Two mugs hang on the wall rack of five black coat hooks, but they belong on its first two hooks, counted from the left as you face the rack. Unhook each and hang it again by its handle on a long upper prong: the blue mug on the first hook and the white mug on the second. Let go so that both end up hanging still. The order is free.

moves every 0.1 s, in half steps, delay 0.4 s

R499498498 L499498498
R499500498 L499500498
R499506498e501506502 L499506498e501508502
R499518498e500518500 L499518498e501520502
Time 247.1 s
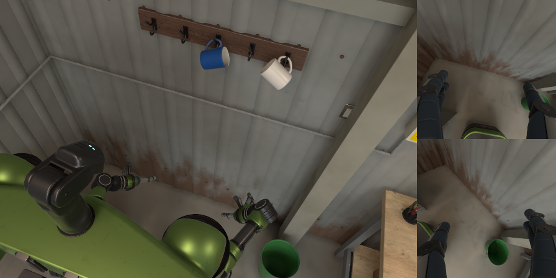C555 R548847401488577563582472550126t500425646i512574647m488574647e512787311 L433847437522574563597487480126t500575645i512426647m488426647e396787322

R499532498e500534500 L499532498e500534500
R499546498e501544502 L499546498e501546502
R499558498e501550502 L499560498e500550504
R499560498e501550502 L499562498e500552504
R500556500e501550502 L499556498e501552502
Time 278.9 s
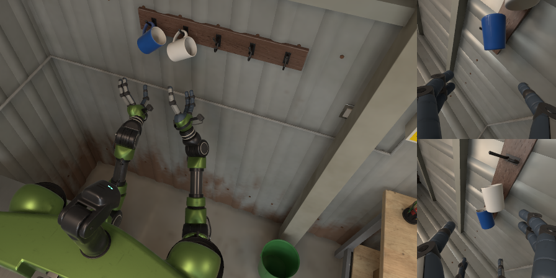C555 R483735469485449585552569551112t500435646i512564647m488564647e501810351 L434745487484454587554570546112t500566645i512436647m488437647e411817371

done
